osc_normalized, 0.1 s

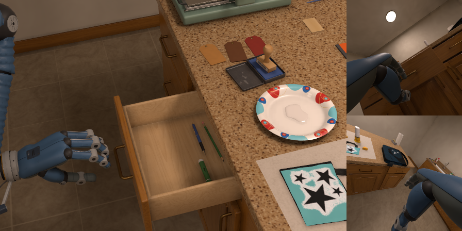R 599 27 440, 0 0 -100, 100 0 0, 154, tips 26 -17 196, 37 167 199, 7 168 200, -22 168 194. L 314 544 35, 54 54 -64, -45 -46 -77, 50, tips 26 -37 197, 37 -113 199, 7 -113 199, -22 -114 194. Camera 1004 -95 1176, -38 59 -72, 86 50 -4

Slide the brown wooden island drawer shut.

[0.000, 0.000, 0.000, 0.000, 0.000, 0.000, -1.00, 0.000, 0.000, 0.000, 0.000, 0.000, 0.000, 0.000, 0.000, 0.000, 0.000, 0.000, 0.000, 0.002, 0.002, -0.003, 0.000, 0.000, 0.000, 0.35, 0.000, 0.000, 0.000, 0.000, 0.000, 0.000, 0.000, 0.000, 0.000, 0.000, 0.000, 0.000]
